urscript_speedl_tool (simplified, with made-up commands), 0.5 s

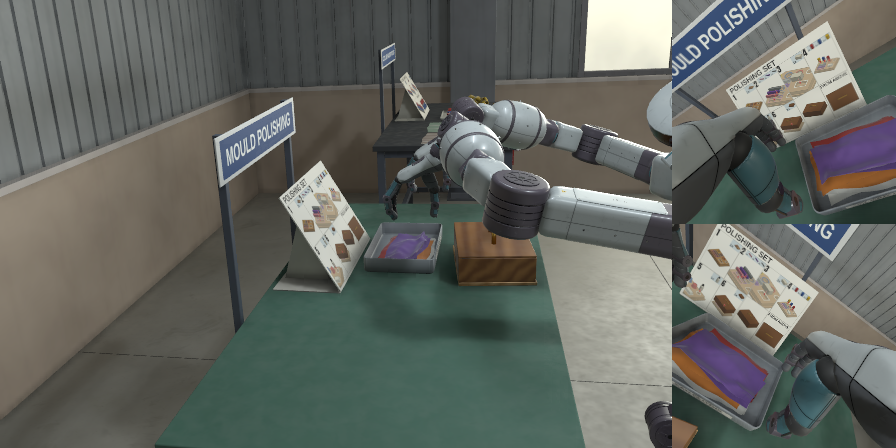R 262 558 2013, 0 100 1, -98 0 19, 78, tips 22 9 153, 30 108 154, 5 108 154. L 182 550 1737, -1 100 0, 100 1 -10, 87, tips 21 -5 153, 30 -112 155, 6 -112 155. Base. Camera 733, -2 31 95, 100 6 0

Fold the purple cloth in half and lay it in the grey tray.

right: speedl(in_tool([-0.070, -0.031, -0.050, -0.01, 0.01, 0.11]), a=5)
right: rq_move(62)
right: set_thumb([0.000, -0.004, 0.000])
right: set_index([0.000, 0.004, 0.000])
right: set_middle([0.000, 0.004, 0.000])
left: speedl(in_tool([-0.116, 0.025, -0.046, 0.00, 0.01, -0.08]), a=5)
left: rq_move(62)
left: set_thumb([0.000, 0.000, 0.000])
left: set_index([0.000, 0.000, 0.000])
left: set_middle([0.000, 0.000, 0.000])
set_base([0.000, 0.000, 0.000])
